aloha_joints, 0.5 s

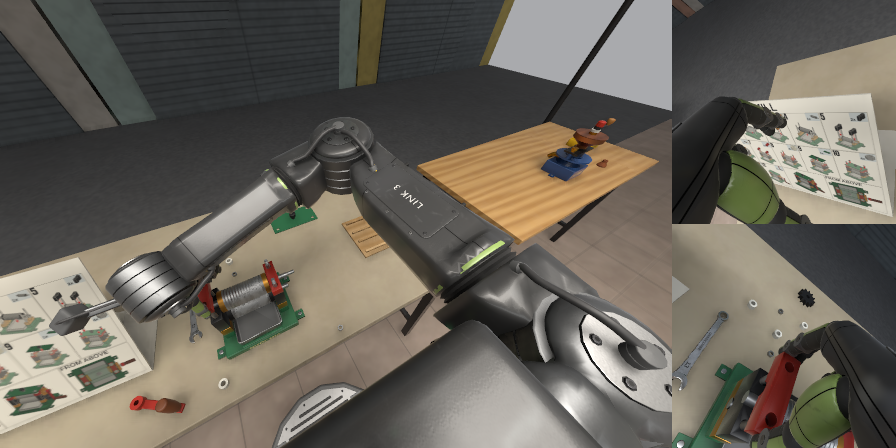R joints 97 -2 -102 103 -122 88 -71, 410 110 980, -1 0 -100, 100 -1 -1, 78, tips 16 1 125, 24 96 127, 6 94 125, -10 43 56, -22 42 51. L joints 114 71 -86 126 -107 104 -99, 413 337 1153, 0 0 -100, -83 -56 -1, 96, tips 15 10 123, 24 -103 125, 6 -104 125, -10 -40 66, -21 -40 59. Torso joints 452. Base. Head -28 47. Camera 93 -34 1420, 60 -32 -73, -47 -88 0
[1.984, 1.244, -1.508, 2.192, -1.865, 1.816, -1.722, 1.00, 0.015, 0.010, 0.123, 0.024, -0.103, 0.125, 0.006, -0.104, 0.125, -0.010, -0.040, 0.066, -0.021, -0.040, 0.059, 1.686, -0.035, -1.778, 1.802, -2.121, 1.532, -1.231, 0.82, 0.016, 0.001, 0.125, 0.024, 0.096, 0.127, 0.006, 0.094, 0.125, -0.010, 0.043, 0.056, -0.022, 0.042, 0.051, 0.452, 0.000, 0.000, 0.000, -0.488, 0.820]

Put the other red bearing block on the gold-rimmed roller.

[1.988, 1.241, -1.506, 2.189, -1.861, 1.820, -1.724, 1.00, 0.015, 0.010, 0.123, 0.023, -0.104, 0.124, 0.006, -0.105, 0.125, -0.010, -0.040, 0.065, -0.021, -0.040, 0.059, 1.586, -0.026, -1.756, 1.800, -2.218, 1.577, -1.260, 0.66, 0.018, 0.049, 0.118, 0.023, 0.078, 0.129, 0.006, 0.066, 0.121, -0.010, 0.043, 0.056, -0.022, 0.042, 0.051, 0.450, 0.000, 0.000, 0.000, -0.488, 0.820]
